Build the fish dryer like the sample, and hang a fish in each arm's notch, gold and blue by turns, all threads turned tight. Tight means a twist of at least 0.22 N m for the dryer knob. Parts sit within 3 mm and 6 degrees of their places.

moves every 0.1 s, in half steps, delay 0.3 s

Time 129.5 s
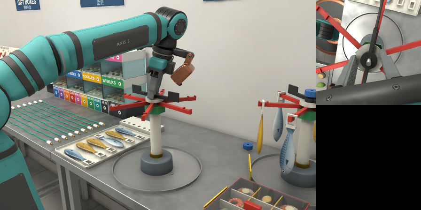C517 R493563477475597507528501596046

R509434495502500499500
R498424499
R490434501
hold
R494478500
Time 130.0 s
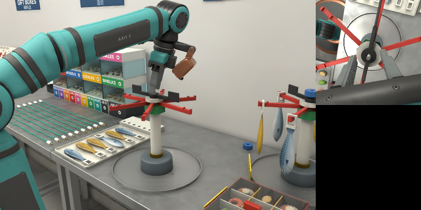C517 R494557477475597507528500596046

hold
hold
R498498499
hold
B496498500
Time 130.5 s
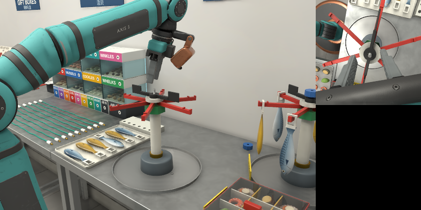C517 R493550477475597507528500596046

B485494500
B474490500
B470489500
B478492500
B491498500
B498506500
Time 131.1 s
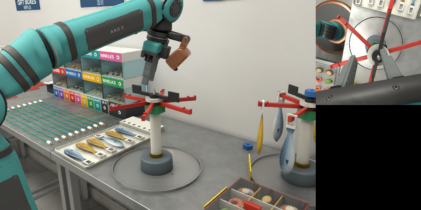C517 R488550472475597507528500596046

B497514500
B492521500
B489527500
B487533500
B485540500
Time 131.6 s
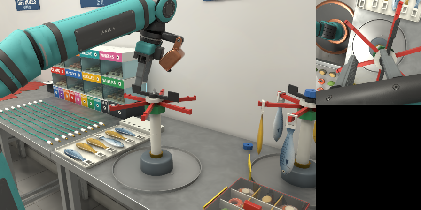C517 R484550472475596508528500596046

B482546500
B480551500
B478556500
B477560500
B475564500
